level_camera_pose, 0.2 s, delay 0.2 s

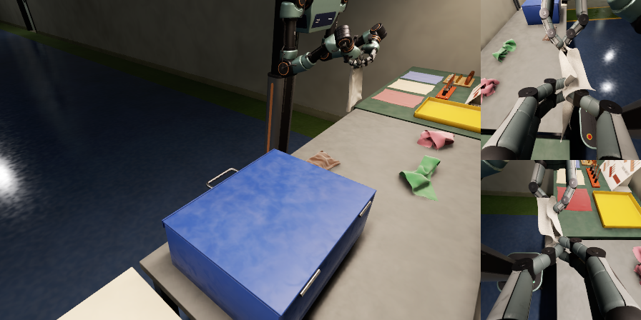R 585 354 1468, 56 64 52, 75 -11 -66, 0, tips 0 -5 145, 12 4 148, -12 2 146. L 654 367 1548, -49 56 -67, -76 11 65, 0, tips 0 15 142, 12 3 144, -12 5 144. Base. Camera 1458, 0 54 84, 100 0 0
R646588617556564552575489434000t500500500i500500500m500500500 L664592637451556433424511565000t500500500i500500500m500500500 B500500500

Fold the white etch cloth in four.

R642596619556564553575489435000t500514493i500484492m500490495 L659599639450556433425511565000t500478488i500519489m500517490
